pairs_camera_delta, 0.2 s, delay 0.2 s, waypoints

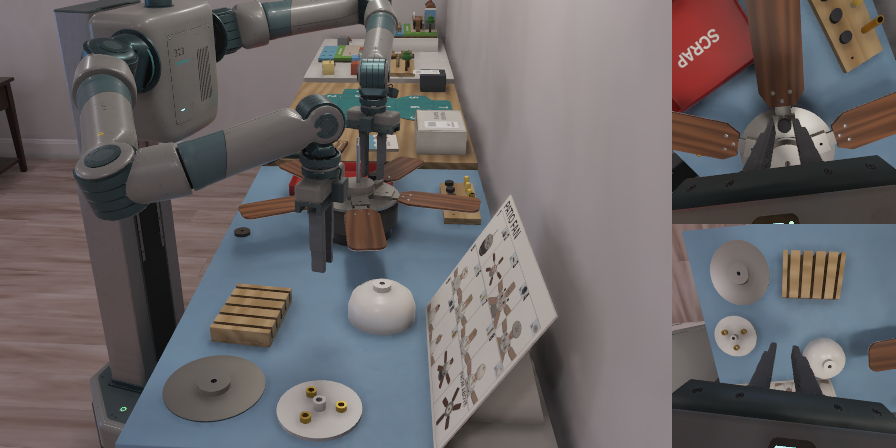R -24 64 1201, 1 90 43, 31 -41 86, 28. L 95 -132 1747, 1 90 43, 87 21 -46, 33. Base. Camera 771, -1 -90 -43

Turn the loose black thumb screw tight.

R: position x=+0 y=-1 z=+0 rotation rx=+0.4 ry=+0.0 rz=-0.1 | L: position x=-1 y=+0 z=+0 rotation rx=+0.3 ry=+22.3 rz=+10.6 grip=-33 | base forward=+0 left=+0 turn_left=+0.0
